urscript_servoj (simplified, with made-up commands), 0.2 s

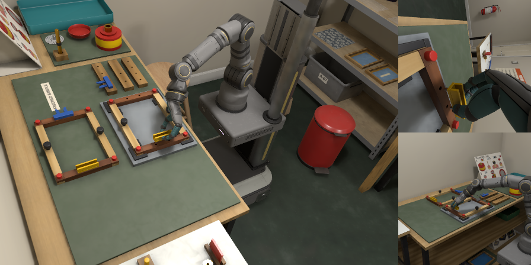R joints -22 9 -5 98 46 38 -113, 526 220 81, 59 -1 -81, 1 100 0, 16, tips 13 25 104, 20 53 105, 5 53 105. Torso joints 328. Base. Camera 960 970 985, -43 -56 -71, -86 50 13
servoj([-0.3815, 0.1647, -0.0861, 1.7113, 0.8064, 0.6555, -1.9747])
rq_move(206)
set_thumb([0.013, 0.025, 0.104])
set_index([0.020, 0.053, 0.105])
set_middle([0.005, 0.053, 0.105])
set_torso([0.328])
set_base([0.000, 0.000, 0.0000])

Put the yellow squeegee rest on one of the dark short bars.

servoj([-0.3790, 0.1665, -0.0826, 1.7145, 0.8180, 0.6539, -1.9870])
rq_move(254)
set_thumb([0.014, 0.035, 0.101])
set_index([0.019, 0.048, 0.103])
set_middle([0.005, 0.048, 0.103])
